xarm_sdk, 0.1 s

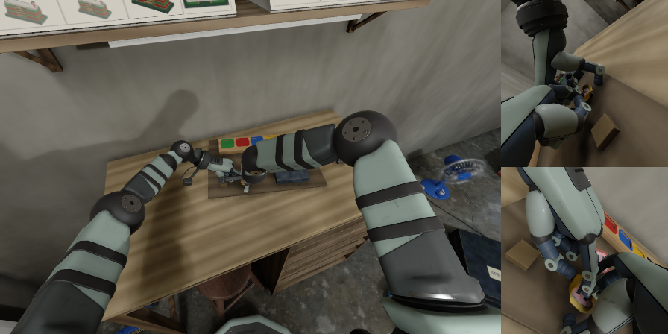R 579 -55 9, 2 9 -100, 98 -17 1, 35, tips 12 7 93, 12 72 94, 5 36 62, -8 34 55. L 596 -6 7, -1 -30 -95, 10 95 -30, 0, tips 27 -65 79, 24 -94 101, 5 -34 54, -8 -32 49. Base. Head -8 48. Camera 127 -9 591, 66 -9 -74, -14 -99 0
right.set_servo_cartesian([579.2, -55.0, 9.2, 179.7, -5.4, 80.0])
right.set_gripper_position(366)
right.move_thumb(12.1, 6.8, 93.1)
right.move_index(12.2, 71.9, 94.4)
right.move_middle(5.4, 36.2, 61.9)
right.move_ring(-8.1, 33.7, 55.5)
left.set_servo_cartesian([596.3, -5.8, 6.6, -162.4, 1.0, 174.5])
left.set_gripper_position(0)
left.move_thumb(27.2, -65.4, 79.4)
left.move_index(23.7, -94.1, 101.4)
left.move_middle(4.7, -33.7, 54.0)
left.move_ring(-8.0, -31.7, 49.0)
base.move(0.0, 0.0, 0.0)
head.move(-7.9, 47.9)

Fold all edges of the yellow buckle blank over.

right.set_servo_cartesian([580.5, -55.5, 3.7, 179.8, -5.4, 80.0])
right.set_gripper_position(271)
right.move_thumb(13.1, 14.8, 90.1)
right.move_index(13.2, 64.9, 91.4)
right.move_middle(5.4, 36.2, 62.0)
right.move_ring(-8.1, 33.7, 55.6)
left.set_servo_cartesian([594.8, -6.5, -11.0, -165.5, 0.3, 174.4])
left.move_thumb(27.0, -65.1, 79.7)
left.move_index(21.7, -69.1, 106.4)
left.move_middle(5.0, -33.9, 54.7)
left.move_ring(-8.1, -31.8, 48.9)
